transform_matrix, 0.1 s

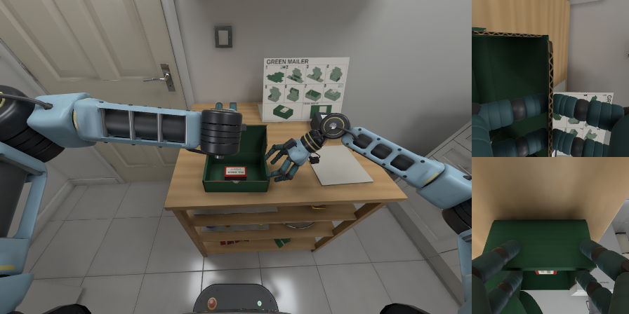R 475 -127 75, 0 63 -78, -100 -1 0, 60, tips 19 -38 131, 19 38 131, -19 37 131, -19 -39 131. L 525 24 219, 85 1 -53, 53 0 85, 0, tips 19 6 107, 19 -7 107, -19 -8 107, -19 6 106. Base. Head 0 47. Camera 128 -1 501, 68 0 -73, 0 -100 0
right matrix: 0.005 -1.000 -0.002 0.475 -0.777 -0.005 0.630 -0.127 -0.630 -0.001 -0.777 0.075; gripper: 0.060; thumb: 0.019 -0.038 0.131; index: 0.019 0.038 0.131; middle: -0.019 0.037 0.131; ring: -0.019 -0.039 0.131
left matrix: -0.006 0.533 0.846 0.525 1.000 0.001 0.006 0.024 0.002 0.846 -0.533 0.219; gripper: 0.000; thumb: 0.019 0.006 0.107; index: 0.019 -0.007 0.107; middle: -0.019 -0.008 0.107; ring: -0.019 0.006 0.106
base: 0.000 0.000 0.000
head: -0.002 0.821

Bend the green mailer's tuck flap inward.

right matrix: 0.006 -1.000 -0.002 0.476 -0.788 -0.005 0.616 -0.126 -0.616 -0.002 -0.788 0.066; middle: -0.019 0.041 0.132; ring: -0.019 -0.040 0.131
left matrix: -0.002 0.358 0.934 0.524 1.000 -0.001 0.003 0.024 0.002 0.934 -0.358 0.193; thumb: 0.019 0.001 0.104; index: 0.019 0.000 0.102; middle: -0.019 -0.001 0.102; ring: -0.019 -0.002 0.100
head: 0.001 0.820
